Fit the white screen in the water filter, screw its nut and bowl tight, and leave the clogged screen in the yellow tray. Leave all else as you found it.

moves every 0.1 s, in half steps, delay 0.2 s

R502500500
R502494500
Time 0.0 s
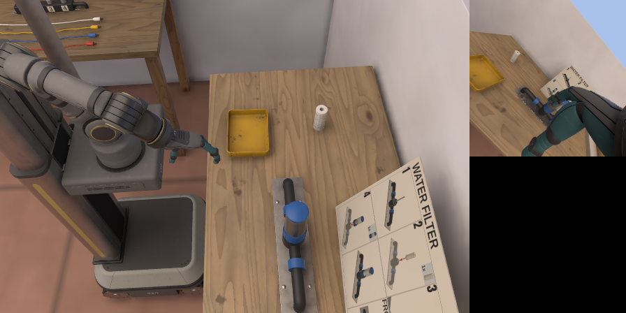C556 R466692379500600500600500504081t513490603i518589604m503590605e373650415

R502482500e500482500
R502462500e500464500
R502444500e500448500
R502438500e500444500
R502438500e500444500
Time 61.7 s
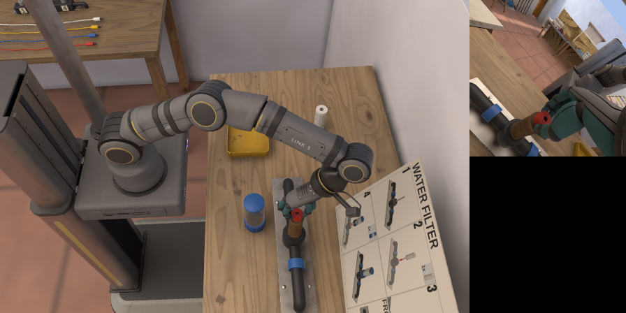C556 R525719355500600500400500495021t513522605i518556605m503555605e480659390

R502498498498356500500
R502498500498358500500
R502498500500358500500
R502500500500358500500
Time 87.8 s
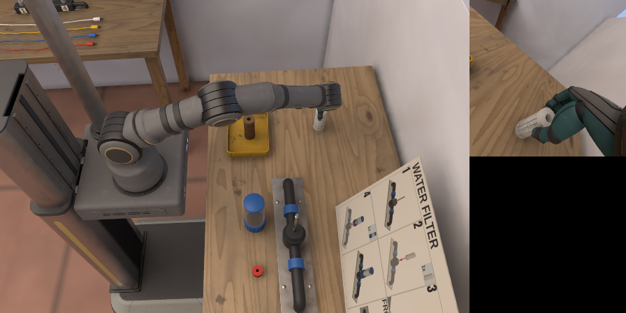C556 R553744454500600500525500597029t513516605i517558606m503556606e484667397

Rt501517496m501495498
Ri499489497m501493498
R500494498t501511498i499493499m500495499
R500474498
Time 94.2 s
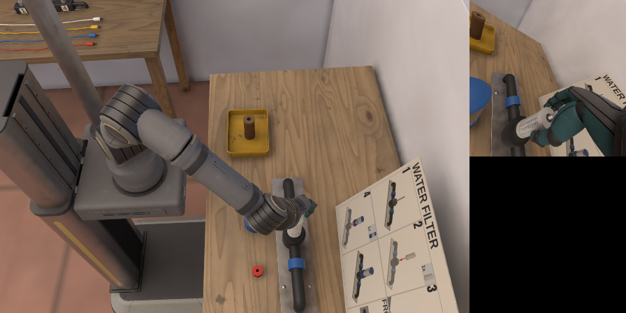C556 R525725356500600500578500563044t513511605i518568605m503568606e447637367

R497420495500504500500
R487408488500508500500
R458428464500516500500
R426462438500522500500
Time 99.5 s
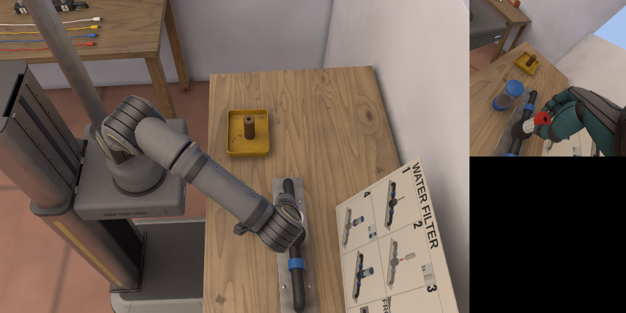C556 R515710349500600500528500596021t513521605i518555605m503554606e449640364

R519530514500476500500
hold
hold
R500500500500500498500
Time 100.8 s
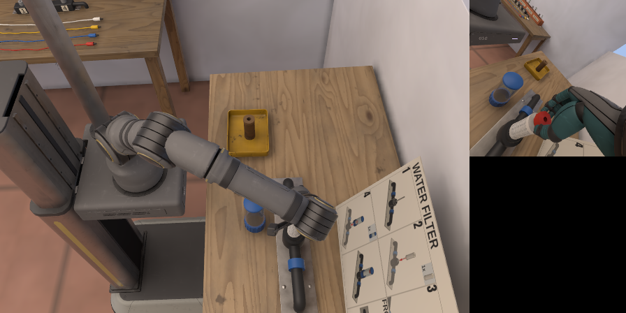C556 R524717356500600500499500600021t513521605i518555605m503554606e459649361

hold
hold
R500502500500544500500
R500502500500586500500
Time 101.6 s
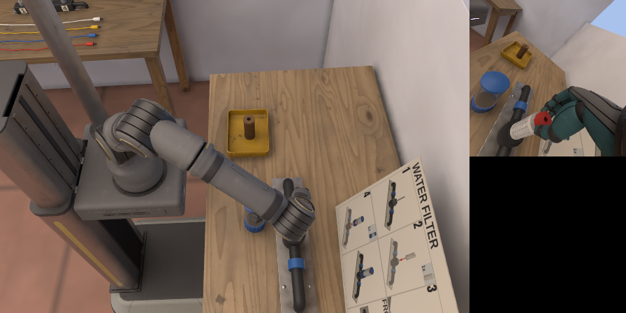C556 R525718356500600500536500593020t512521604i518554605m503554606e453643364

R500502498500634500500
R500502498500630500500
R500502498500612498500
R498502498500592498500
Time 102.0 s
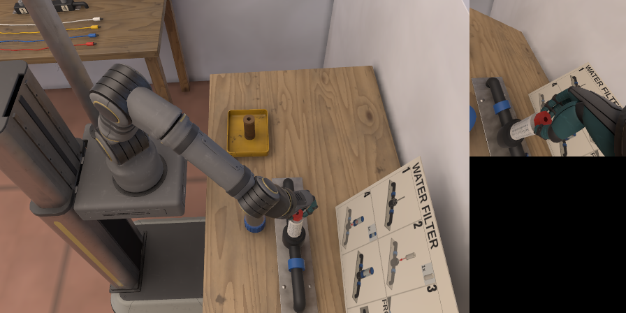C556 R525718356499600500595501533020t512522605i518555605m503554606e443632375

R498502500500576498500
R500502500500570500500
R500502502500566500500
R500502502502566500500
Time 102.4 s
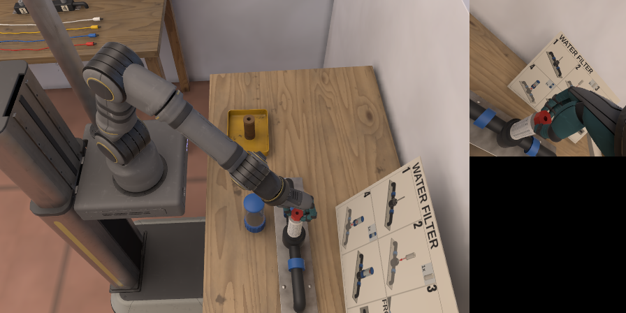C556 R525718356500600500598500479020t513522605i518555606m503554606e439629385

R500502502500564500500
R500502500500568500500
R500502500498588500500
R502502498498610500500
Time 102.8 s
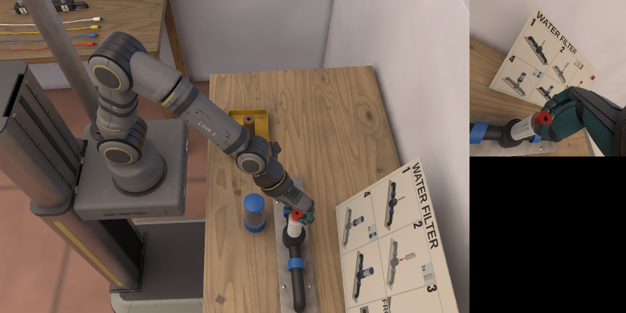C556 R525718356500600501585501448020t512522604i518555606m503554606e440628392

R502502498498626500500e569532559
R502500498498632500500
R502500500498632500500
R500500498498634500500
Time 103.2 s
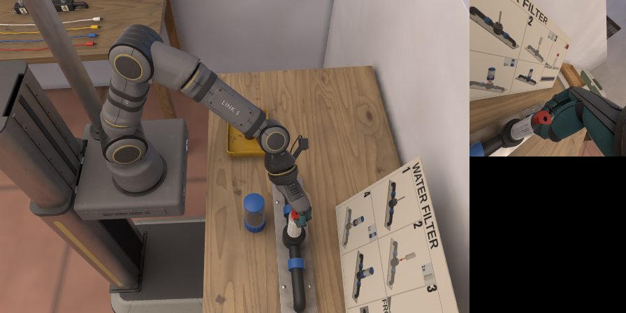C556 R525718356500600501535501406020t513522605i518555605m503554606e448631399

R500498500498634500500
R500498500500634500500
R500496500500632500500
R500496500500632500500
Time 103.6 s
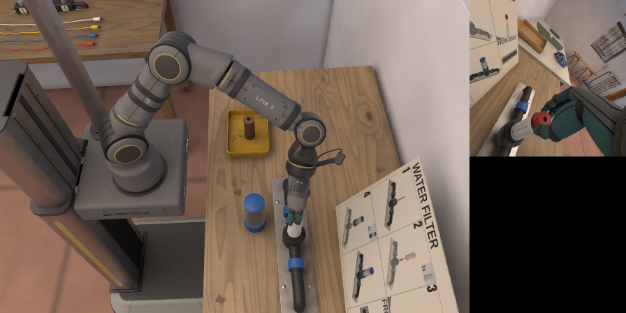C556 R525718355500600500459500409020t513522605i518555605m503554606e463640406

R500494500500632502500t505522492
R500494500502624502500
R500494498502588502500
R500494498500548500500
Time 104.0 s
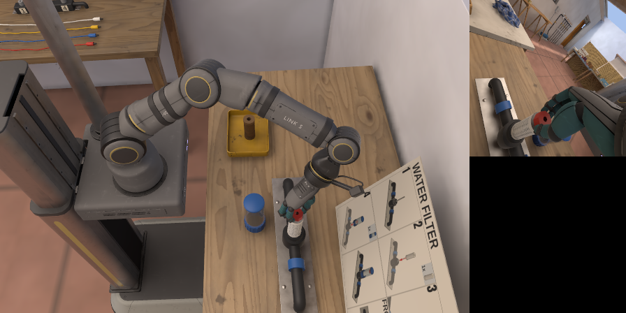C556 R525718355501600499411500455020t512522605i518555605m503554606e477654401

hold
hold
hold
Rt503517495i499488496m501494497
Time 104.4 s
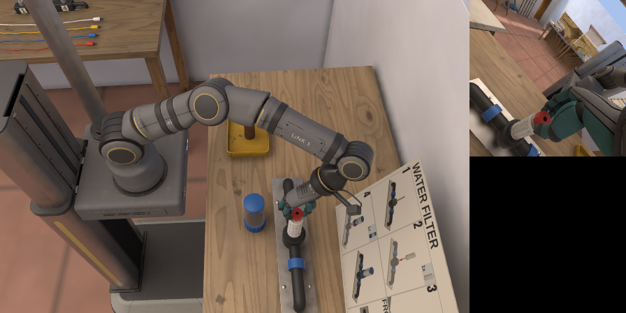C556 R525718356500600500400500492020t513522604i518555606m503554606e481661394

Rt501506499i500496499m500498499
R500496498500498500500t500499500i500501500m500501500
Rt500499500i500501500m500501500
Rt500499500i500502500m500502500
R500496498502490500500t500498500i500502500m500502500
R500498500502452500500t501495500i500505500m500507500
R500498500500408500500t500495500i500505500m500508499
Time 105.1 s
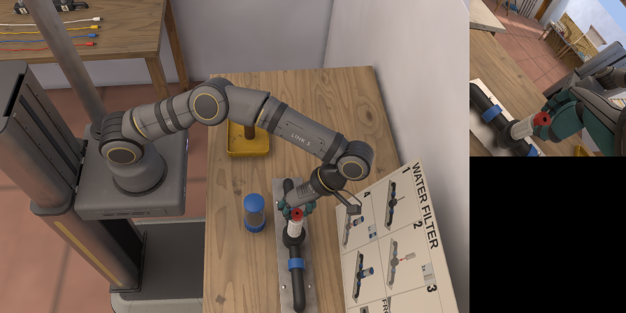C556 R525718355500600500400500492025t513519605i518557606m503556606e481661394

R502500502500376500500t500497500m501505499
R502498500498362500500t500500499
R502498500500358500500t500501500i499500500m500499500
R500498502498356500500m500499500
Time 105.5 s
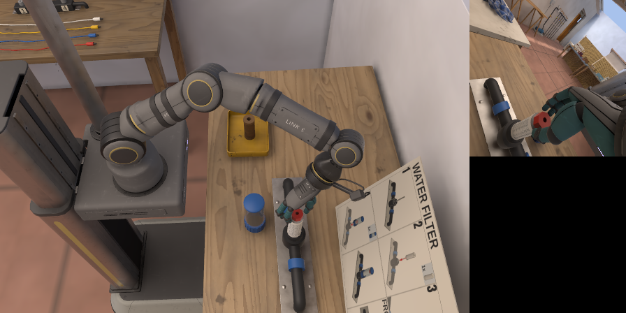C556 R525718355500600500408500461035t513515605i518562606m503563606e476654401

R500500502500356500500
R501500504498356500500
R501502504500358500500
R501502504500360500500
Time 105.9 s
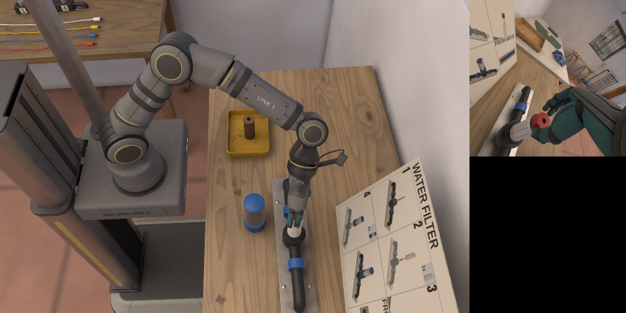C556 R525717355500600500465500406035t513516605i518563606m503563605e461639406

R501500504500378500500
R500500502500396500500
R500500502502410498500
R500498500502418498500
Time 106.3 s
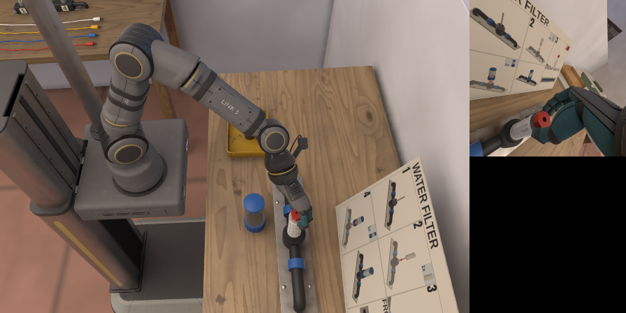C556 R525718356499600500546501411034t513516605i517563606m503563605e446630399

R500496498500426498500
R499496496500432498500
R500498498500434500500
R502500500500428500500
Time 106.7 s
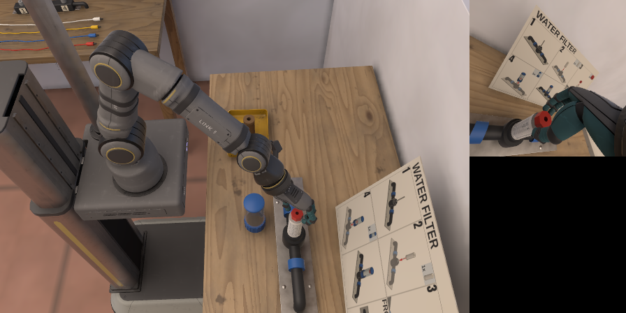C556 R525718356499600500587501451034t513516605i517563606m503563605e440628392

R502500502502414500500e505510446
R502498500502398498500
R502496500502382498500
R502496500502370498500
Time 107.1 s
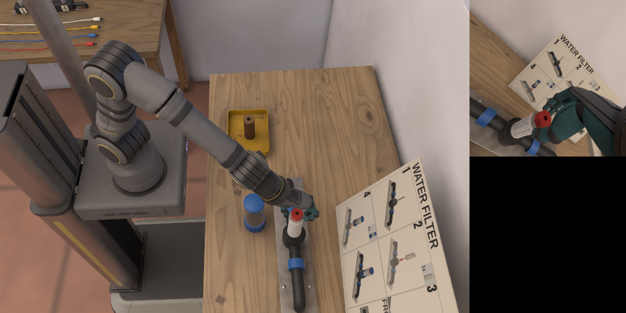C556 R525718356499600499600501491034t513516605i517563606m503563605e440629385

R500500500502362500500
R498502498502358502500
R497502496500358502500
R497502496500358502500
